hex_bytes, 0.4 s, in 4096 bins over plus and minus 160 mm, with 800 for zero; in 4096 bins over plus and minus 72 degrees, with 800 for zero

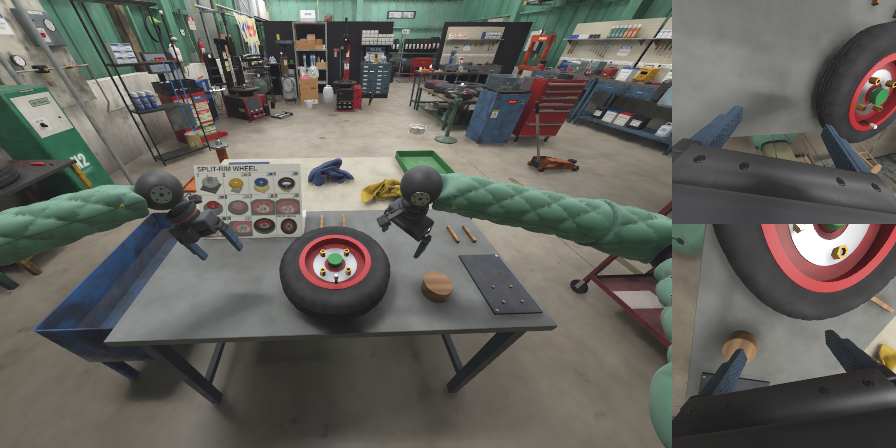R 190 449 475, 2 98 21, -64 -15 76, 110. L -326 458 442, 34 94 1, 94 -34 -1, 110. Base. Camera 1426, 0 63 77, 100 0 0

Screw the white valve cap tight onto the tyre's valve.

4B86EE8497B67B17FD012800800800800800800000800800800
